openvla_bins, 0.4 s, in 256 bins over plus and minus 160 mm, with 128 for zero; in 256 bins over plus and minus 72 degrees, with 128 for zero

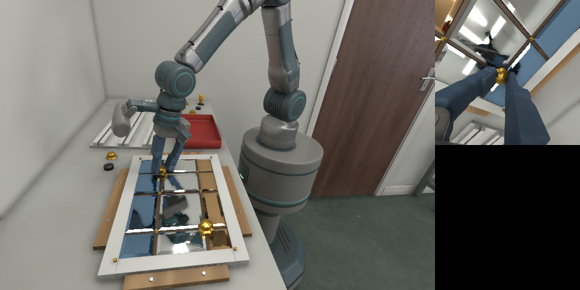R -167 65 628, -27 90 36, -80 0 -60, 22. Base. Camera 405, 8 -88 -48

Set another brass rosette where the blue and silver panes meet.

127 124 133 122 190 162 36 128 128 128
